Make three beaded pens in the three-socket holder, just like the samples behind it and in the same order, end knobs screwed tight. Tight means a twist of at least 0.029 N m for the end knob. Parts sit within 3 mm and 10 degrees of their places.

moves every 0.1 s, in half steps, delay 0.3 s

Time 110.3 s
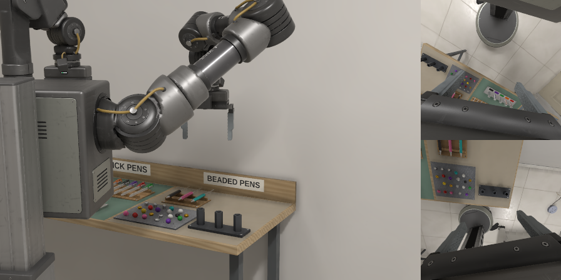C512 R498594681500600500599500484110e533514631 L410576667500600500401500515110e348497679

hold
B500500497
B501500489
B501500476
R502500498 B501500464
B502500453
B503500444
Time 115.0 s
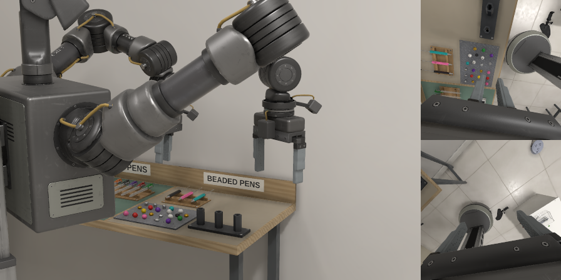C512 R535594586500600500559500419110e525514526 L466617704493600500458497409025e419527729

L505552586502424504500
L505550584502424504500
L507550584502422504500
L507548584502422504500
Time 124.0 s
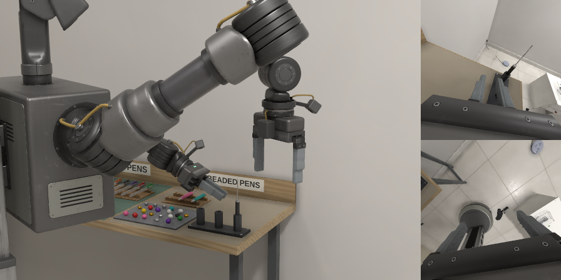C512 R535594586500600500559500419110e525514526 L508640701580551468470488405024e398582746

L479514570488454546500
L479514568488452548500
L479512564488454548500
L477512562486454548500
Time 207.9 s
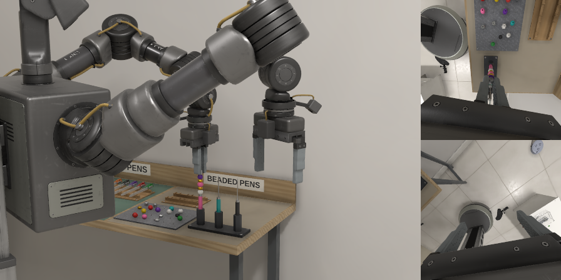C512 R535594586500600500559500419110e525514526 L492621694500600500572500569011e438528714

L500500502500628500500e500488490
L500500502500628500500e500498498
L500500500500628500497
L500500500500628500500e500500500
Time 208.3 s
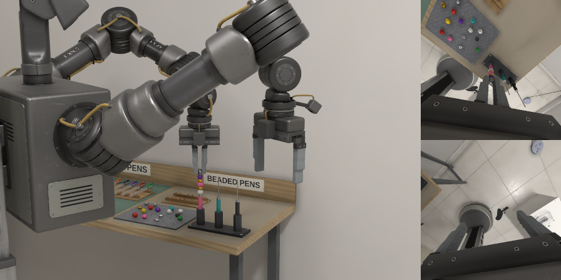C512 R535594586500600500559500419110e525514526 L492621694500600500598500478011e438522710

L500500500500628498497
L500500500500628498500e498504504
L500500500500630500500e500504502
L500500500500630500497e500504504
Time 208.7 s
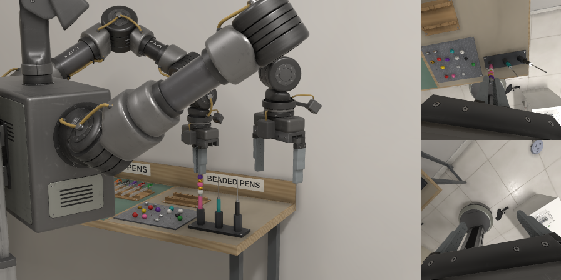C512 R535594586500600500559500419110e525514526 L492621694500600500545500411011e438522710

L500500500500628500497e500498500
L498500500500630498500e500498500
L498500500500630500497e500502502
L500500500500628500497
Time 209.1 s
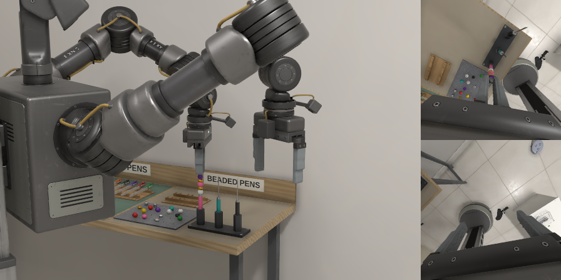C512 R535594586500600500559500419110e525514526 L492621694500600500470500404011e438523710

L500500500500628500500e500502500
L500500500500628500500
L500500500500628500500
L500500500500612500500
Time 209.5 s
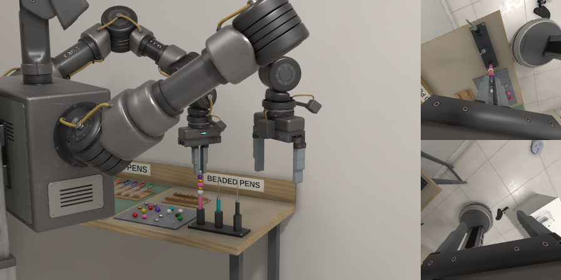C512 R535594586500600500559500419110e525514526 L492621694500600500408500461011e438522710

L498500500500590500497
L498500500500554500497
L500500500500524500500
hold
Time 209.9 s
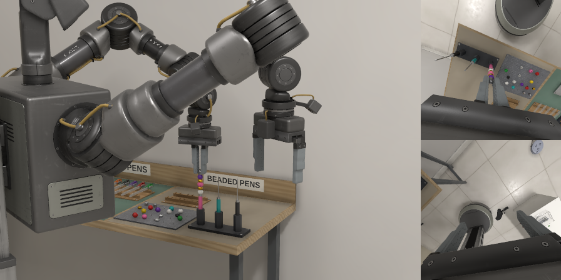C512 R535594586500600500559500419110e525514526 L492621694500600500409500540011e438520707

hold
L498500502500498500510
L498500502500498500508
hold
